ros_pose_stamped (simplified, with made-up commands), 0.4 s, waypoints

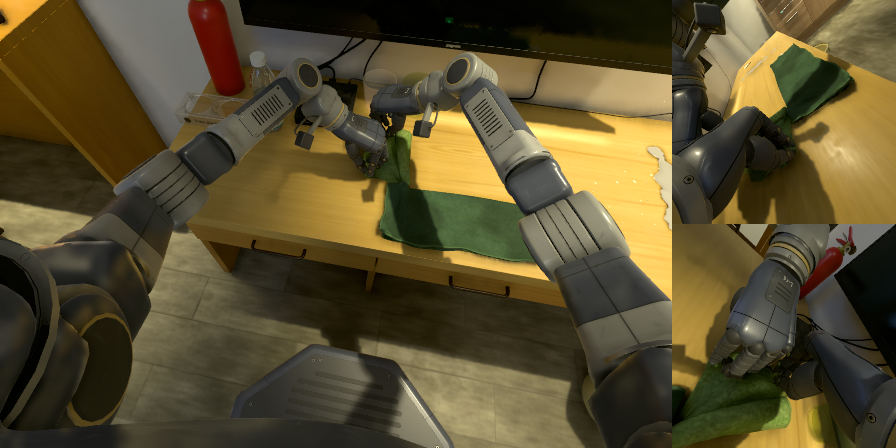R 671 24 548, 15 9 -98, 31 94 14, 0, tips 15 36 124, 22 49 125, 4 48 126, -13 47 121, -28 49 109. L 582 38 520, 0 -16 -99, 0 99 -16, 0, tips 15 -39 125, 22 -52 126, 4 -52 124, -12 -46 121, -28 -49 109. Camera 99 13 1104, 49 10 -87, 20 -98 0
right_pose: {position: {x: 0.6708, y: 0.0242, z: 0.5482}, orientation: {x: 0.160, y: 0.983, z: 0.059, w: 0.064}}
right_gripper: {position: 0.0000}
right_thumb: {thumb_x: 0.0153, thumb_y: 0.0361, thumb_z: 0.1239}
right_index: {index_x: 0.0221, index_y: 0.0493, index_z: 0.1254}
right_middle: {middle_x: 0.0044, middle_y: 0.0482, middle_z: 0.1260}
right_ring: {ring_x: -0.0128, ring_y: 0.0474, ring_z: 0.1213}
right_little: {little_x: -0.0280, little_y: 0.0489, little_z: 0.1087}
left_pose: {position: {x: 0.5823, y: 0.0383, z: 0.5197}, orientation: {x: 0.000, y: 0.997, z: -0.081, w: 0.002}}
left_gripper: {position: 0.0000}
left_thumb: {thumb_x: 0.0150, thumb_y: -0.0389, thumb_z: 0.1251}
left_index: {index_x: 0.0218, index_y: -0.0521, index_z: 0.1261}
left_middle: {middle_x: 0.0042, middle_y: -0.0516, middle_z: 0.1243}
left_ring: {ring_x: -0.0119, ring_y: -0.0460, ring_z: 0.1211}
left_little: {little_x: -0.0278, little_y: -0.0489, little_z: 0.1091}

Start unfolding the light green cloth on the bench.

right_pose: {position: {x: 0.6776, y: 0.0106, z: 0.5608}, orientation: {x: 0.160, y: 0.983, z: 0.058, w: 0.064}}
right_thumb: {thumb_x: 0.0187, thumb_y: 0.0669, thumb_z: 0.1098}
right_index: {index_x: 0.0183, index_y: 0.0296, index_z: 0.1157}
right_middle: {middle_x: 0.0049, middle_y: 0.0383, middle_z: 0.1201}
right_ring: {ring_x: -0.0127, ring_y: 0.0482, ring_z: 0.1212}
right_little: {little_x: -0.0279, little_y: 0.0487, little_z: 0.1087}
left_pose: {position: {x: 0.5844, y: 0.0231, z: 0.5525}, orientation: {x: -0.006, y: 0.997, z: -0.081, w: 0.001}}
left_thumb: {thumb_x: 0.0197, thumb_y: -0.0737, thumb_z: 0.1075}
left_index: {index_x: 0.0188, index_y: -0.0311, index_z: 0.1171}
left_middle: {middle_x: 0.0047, middle_y: -0.0446, middle_z: 0.1208}
left_ring: {ring_x: -0.0115, ring_y: -0.0442, ring_z: 0.1202}
left_little: {little_x: -0.0276, little_y: -0.0493, little_z: 0.1091}
